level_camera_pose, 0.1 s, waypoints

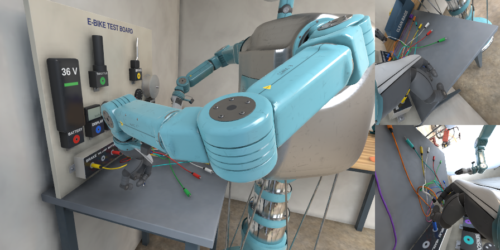R -81 317 1009, -48 87 -7, 15 0 -99, 0, tips 18 36 106, 18 58 108, 7 44 63. L -132 339 494, -26 94 -22, -40 -31 -86, 11, tips 18 -28 107, 17 -66 108, 6 -43 74. Base. Camera 429, 1 30 95, 100 -4 0
R480579502452587493515500401000t500500500i500500500m500500500 L467585373474594478460469414011t500500500i500500500m500500500 B500500500

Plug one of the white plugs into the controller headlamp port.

R473580509453588507484500401000t501509495i502490494 L467585373474594478460469414012t500501500i500500499m500500498
